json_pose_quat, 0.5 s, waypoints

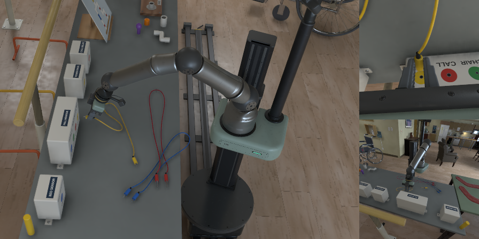R 250 -618 76, 12 -38 -92, 95 30 0, 13. Base. Camera 1485 14 1523, -68 -13 -72, -29 95 10
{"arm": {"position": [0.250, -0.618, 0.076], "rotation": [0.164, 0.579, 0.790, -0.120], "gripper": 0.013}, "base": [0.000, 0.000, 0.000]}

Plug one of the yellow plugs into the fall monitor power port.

{"arm": {"position": [0.260, -0.646, 0.076], "rotation": [0.150, 0.580, 0.793, -0.111], "gripper": 0.000}, "base": [-0.001, 0.000, 0.000]}
